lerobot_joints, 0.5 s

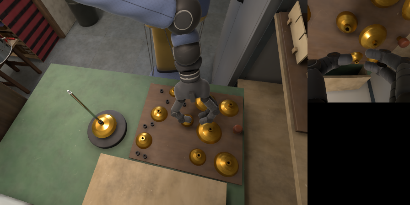R joints 118 24 -114 111 -61 -6 91, 815 -1 1039, 44 12 -89, 5 99 16, 25, tips 0 -25 158, 15 23 160, -15 23 160. Torso joints 652. Base. Camera 1039 -103 1624, -47 -7 -88, 5 99 -10
{"j1.pos": 117.8, "j2.pos": 24.1, "j3.pos": -113.7, "j4.pos": 110.9, "j5.pos": -61.1, "j6.pos": -6.3, "j7.pos": 90.7, "grip.pos": 16, "thumb_x.pos": 0.0, "thumb_y.pos": -24.6, "thumb_z.pos": 158.4, "index_x.pos": 15.2, "index_y.pos": 22.7, "index_z.pos": 160.0, "middle_x.pos": -15.2, "middle_y.pos": 22.9, "middle_z.pos": 160.2, "t1.pos": 651.7, "forward.pos": 0.0, "left.pos": 0.0, "turn_left.pos": 0.0}

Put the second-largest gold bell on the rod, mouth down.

{"j1.pos": 114.0, "j2.pos": 17.9, "j3.pos": -114.0, "j4.pos": 104.9, "j5.pos": -59.5, "j6.pos": -8.2, "j7.pos": 91.1, "grip.pos": 17, "thumb_x.pos": 0.0, "thumb_y.pos": -25.3, "thumb_z.pos": 158.4, "index_x.pos": 15.2, "index_y.pos": 22.6, "index_z.pos": 160.1, "middle_x.pos": -15.2, "middle_y.pos": 23.0, "middle_z.pos": 160.3, "t1.pos": 652.2, "forward.pos": 0.0, "left.pos": 0.0, "turn_left.pos": 0.0}
